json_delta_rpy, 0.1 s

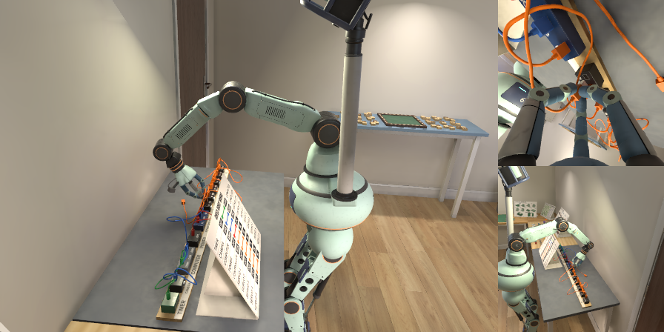R 474 30 86, -56 -10 -82, 44 -87 -20, 8, tips 0 -16 146, 4 2 145, -14 8 145. Base. Camera 173 1377 843, 7 -91 -41, -99 -9 4

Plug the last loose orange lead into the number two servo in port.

{"arm": {"position": {"x": -0.5, "y": 0.1, "z": -2.6}, "rotation": {"roll": -0.1, "pitch": 1.5, "yaw": 0.0}, "grip": 0.00}}
